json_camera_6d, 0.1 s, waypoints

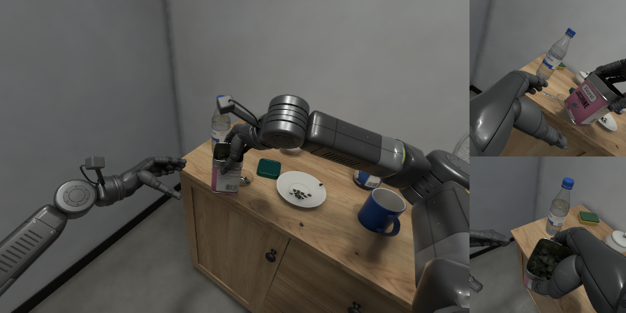R -23 7 548, -48 69 54, -2 -63 78, 67, tips 17 9 124, 20 91 126, 4 91 125, -13 90 122, -28 86 109. L -145 55 569, 91 26 33, 7 68 -73, 96, tips 15 10 124, 21 -103 125, 4 -103 125, -13 -104 122, -28 -102 103. Camera 500, 6 -77 -63
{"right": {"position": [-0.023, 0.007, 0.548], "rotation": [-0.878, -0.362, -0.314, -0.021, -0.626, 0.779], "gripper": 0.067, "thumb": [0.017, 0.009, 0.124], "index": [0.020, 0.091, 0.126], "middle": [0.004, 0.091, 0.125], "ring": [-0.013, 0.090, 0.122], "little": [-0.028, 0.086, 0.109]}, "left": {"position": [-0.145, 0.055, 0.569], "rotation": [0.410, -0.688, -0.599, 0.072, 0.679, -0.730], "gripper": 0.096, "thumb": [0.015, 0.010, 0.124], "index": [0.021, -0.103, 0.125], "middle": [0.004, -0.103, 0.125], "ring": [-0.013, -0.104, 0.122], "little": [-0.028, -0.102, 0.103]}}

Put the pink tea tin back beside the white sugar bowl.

{"right": {"position": [0.063, -0.022, 0.554], "rotation": [-0.849, -0.519, -0.103, 0.269, -0.591, 0.761], "gripper": 0.053, "thumb": [0.019, 0.057, 0.110], "index": [0.020, 0.070, 0.125], "middle": [0.004, 0.069, 0.122], "ring": [-0.013, 0.084, 0.122], "little": [-0.027, 0.086, 0.109]}, "left": {"position": [-0.144, 0.055, 0.570], "rotation": [0.408, -0.692, -0.595, 0.076, 0.675, -0.734], "gripper": 0.095, "thumb": [0.015, 0.010, 0.124], "index": [0.021, -0.103, 0.125], "middle": [0.004, -0.103, 0.125], "ring": [-0.013, -0.104, 0.122], "little": [-0.028, -0.102, 0.103]}}
